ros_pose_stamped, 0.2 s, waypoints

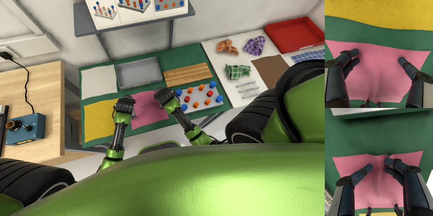R 423 -100 830, -1 0 -100, -100 0 1, 25, tips 0 -22 145, 12 20 146, -12 20 146. L 425 99 824, 0 0 -100, 100 1 0, 88, tips 0 53 145, 12 -52 147, -12 -52 146. Base. Head -15 69. Camera 86 -14 1630, 35 -9 -93, -26 -97 0
right_pose: {position: {x: 0.4231, y: -0.1001, z: 0.8302}, orientation: {x: 0.708, y: -0.707, z: -0.001, w: 0.003}}
right_gripper: {position: 0.0249}
right_thumb: {thumb_x: 0.0000, thumb_y: -0.0219, thumb_z: 0.1450}
right_index: {index_x: 0.0115, index_y: 0.0200, index_z: 0.1462}
right_middle: {middle_x: -0.0115, middle_y: 0.0202, middle_z: 0.1462}
left_pose: {position: {x: 0.4249, y: 0.0987, z: 0.8242}, orientation: {x: -0.705, y: -0.709, z: 0.000, w: 0.002}}
left_gripper: {position: 0.0881}
left_thumb: {thumb_x: 0.0000, thumb_y: 0.0533, thumb_z: 0.1454}
left_index: {index_x: 0.0115, index_y: -0.0520, index_z: 0.1467}
left_middle: {middle_x: -0.0115, middle_y: -0.0519, middle_z: 0.1464}
base: {forward: 0.0000, left: 0.0000, turn_left: 0.000}
head: {pan: -0.260, tilt: 1.199}

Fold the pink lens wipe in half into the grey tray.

right_pose: {position: {x: 0.4232, y: -0.1001, z: 0.8319}, orientation: {x: 0.708, y: -0.706, z: -0.001, w: 0.003}}
right_thumb: {thumb_x: 0.0000, thumb_y: -0.0220, thumb_z: 0.1450}
right_index: {index_x: 0.0115, index_y: 0.0201, index_z: 0.1461}
right_middle: {middle_x: -0.0115, middle_y: 0.0203, middle_z: 0.1462}
left_pose: {position: {x: 0.4250, y: 0.0987, z: 0.8241}, orientation: {x: -0.705, y: -0.709, z: 0.000, w: 0.002}}
left_gripper: {position: 0.0875}
left_thumb: {thumb_x: 0.0000, thumb_y: 0.0527, thumb_z: 0.1450}
left_index: {index_x: 0.0115, index_y: -0.0520, index_z: 0.1461}
left_middle: {middle_x: -0.0115, middle_y: -0.0524, middle_z: 0.1462}
base: {forward: -0.0001, left: 0.0004, turn_left: 0.000}
